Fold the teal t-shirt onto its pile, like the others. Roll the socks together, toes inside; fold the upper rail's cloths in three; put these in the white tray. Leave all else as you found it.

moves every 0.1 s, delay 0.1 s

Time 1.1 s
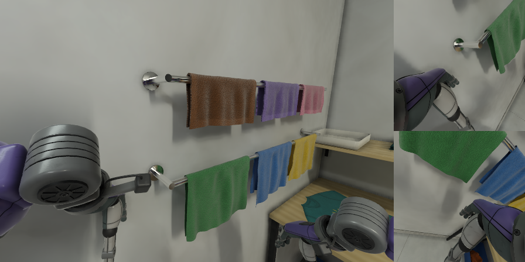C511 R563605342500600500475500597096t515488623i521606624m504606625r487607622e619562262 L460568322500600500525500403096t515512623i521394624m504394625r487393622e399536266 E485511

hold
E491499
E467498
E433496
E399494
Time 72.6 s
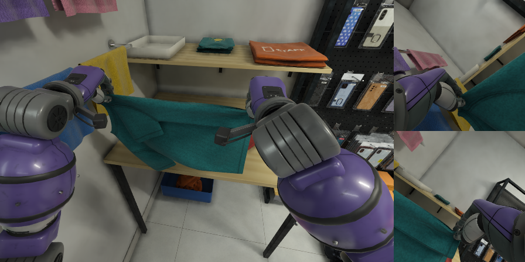C538 R533553340511574566512433573000t514536624i522550626m504549626r487547621e575585268 L440553355490574567495567426000t517459624i520443625m506449627r488452622e424597270 E510538

hold
hold
hold
hold
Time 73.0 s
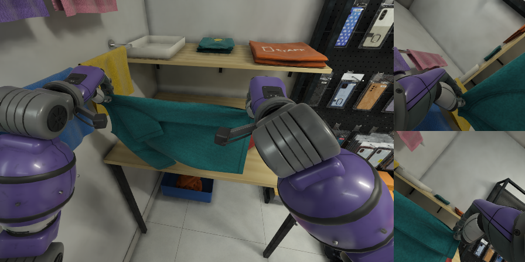C538 R533553340511574566512433573000t514536624i522550626m504549626r487547621e575585268 L440553355490574567495567426000t517459624i520443625m506449627r488452622e424597270 E510538

hold
hold
hold
R499507500498500500500 L499507500498499501500
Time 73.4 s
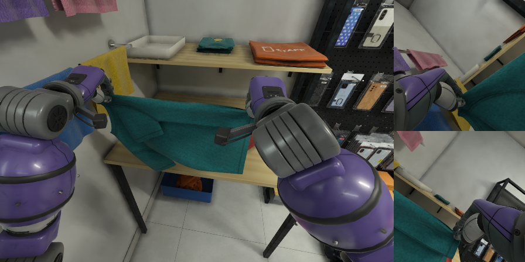C538 R533553340511574566512433573000t514536624i522550626m504549626r487547621e575585268 L440553355490574567495567426000t517459624i520443625m506449627r488452622e424597270 E510538

R498515499496500501500 L498515501496498501500
R496525499493500501500 L497525501493498502500
R495532499491500502500 L496532501491497502500
R495535499490500502500 L495535501490496503500
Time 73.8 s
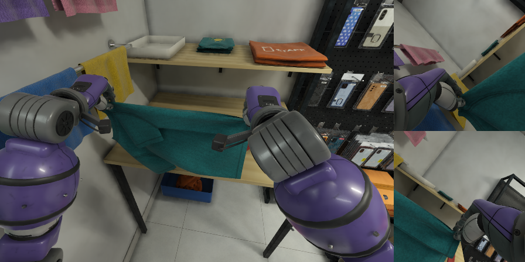C538 R531560340510579560513439578000t514536625i522550626m504549626r487547621e574587266 L439561356487578561496561421000t517459624i520443625m506449627r488452622e424598269 E510538

R495535499490500502500e497508492 L496535501489496503500
R495535499489501501500e497507493 L496534501489497503500
R496535499489501501500e496507493 L496535502490497503500
R495535499490500502500e496508492 L495535502490496503500
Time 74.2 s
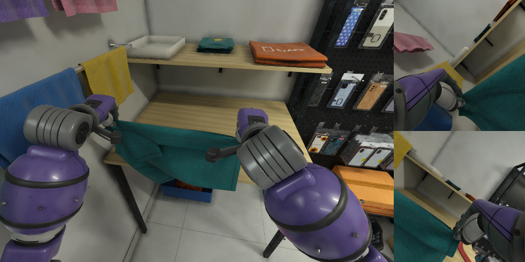C538 R529576339508587548515451586000t514536625i522550625m504549626r487547621e572591263 L436575356481586548498548413000t517459624i520443625m506449627r488452622e424600265 E510538

R494535500490500502500 L496536502490496503500
R495534501491500502500 L495534502490497502500
R495533501492500501500 L495533503491498501500
R495534501492500501500 L495533503492498501500
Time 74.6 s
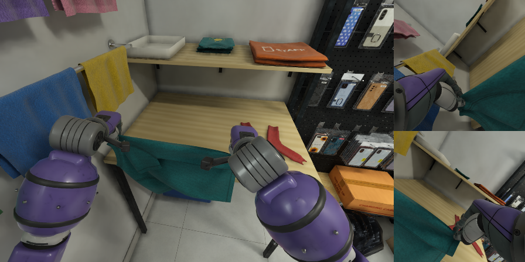C538 R527590338506593535516464592000t514536625i522550625m504549626r487547621e570595259 L434590356476591534501535406000t517459624i520443625m506449627r488451622e425601262 E510538

R495532501492500501500 L495533503493498501500
R494533501492500502500 L495533503492498501500
R494533502492500502500e496503496 L494533504492498501500
R495533502492500501500e497502497 L494533504492498501500
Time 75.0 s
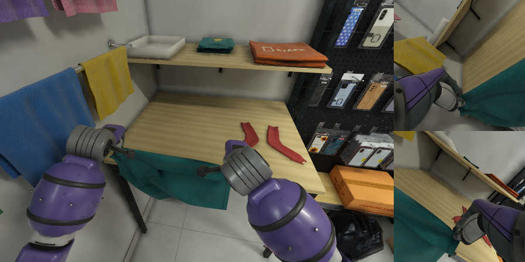C538 R524605338504597524517476596000t514536625i522550625m504549626r487547621e568598257 L432605357474594523503524403000t517459624i520443624m506449627r488452622e426602261 E510538

R495533502492500501500e495503498 L495533504492498500500
R495533505492500502500e493503501 L496532507492498500500
R496529511492500502500 L497529512492498501500
R499522516495500501500 L499523517494498501500
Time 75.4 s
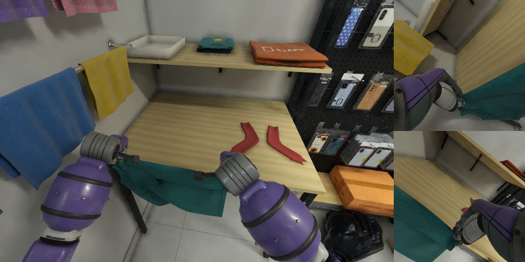C538 R522618340502599512517487598000t514536625i522550625m504549626r487547621e565599256 L430618359472596511506513401000t517459624i520444624m506449627r488452622e427602262 E510538

R501516519 L501516520497499500500
R502509522499500500500 L502509522
R503505524 L503505524
R504503525 L503503525
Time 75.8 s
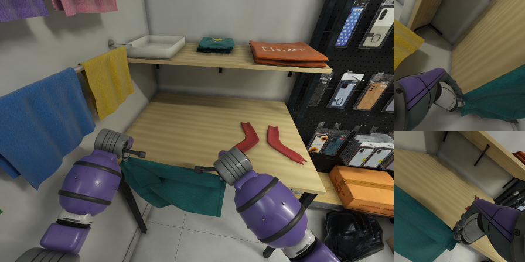C538 R523625349502600508517492598000t514536625i522550625m504549626r487547621e561596262 L430625369472596506507508401000t517459624i520444624m506449627r488451622e431599271 E510538

R504502525 L504502525
R504501525501500500500 L504502524
R504501524 L503501524
R504502524 L503501525
